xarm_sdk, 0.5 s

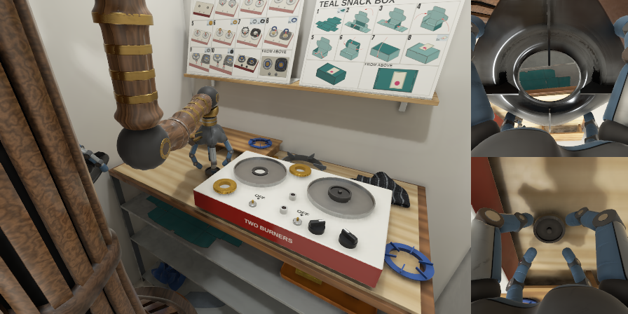R 482 -264 867, 1 0 -100, 95 31 1, 83, tips 0 -51 179, 51 0 179, 0 52 179, -51 0 178. L 220 166 944, 14 -10 -98, -17 98 -12, 195, tips 0 126 167, 127 0 167, 0 -127 167, -127 0 167. Base. Camera -374 -473 1362, 88 11 -47, 12 -99 -1
right.set_servo_cartesian([482.2, -263.9, 866.6, 179.7, 0.1, 108.0])
right.set_gripper_position(362)
right.move_thumb(0.0, -51.4, 178.5)
right.move_index(51.2, -0.1, 178.7)
right.move_middle(-0.2, 51.5, 178.5)
right.move_ring(-51.1, -0.1, 178.5)
left.set_servo_cartesian([219.5, 165.9, 944.3, -172.8, 6.9, -169.3])
left.set_gripper_position(850)
left.move_thumb(0.0, 126.4, 167.2)
left.move_index(126.6, 0.3, 167.4)
left.move_middle(0.2, -126.8, 167.5)
left.move_ring(-126.8, 0.2, 167.4)
base.move(0.0, 0.0, 0.0)

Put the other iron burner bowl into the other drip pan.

right.set_servo_cartesian([481.5, -264.5, 844.3, 180.1, -0.2, 108.5])
right.set_gripper_position(364)
right.move_index(51.4, -0.1, 178.7)
right.move_middle(-0.2, 51.9, 178.6)
right.move_ring(-51.5, -0.2, 178.6)
left.set_servo_cartesian([219.5, 165.8, 945.3, -172.8, 7.0, -169.3])
left.move_thumb(-6.0, 84.4, 178.2)
left.move_index(60.1, -0.6, 180.4)
left.move_middle(1.0, -60.8, 179.5)
left.move_ring(-63.8, -0.8, 179.4)
base.move(0.1, 0.0, 0.0)
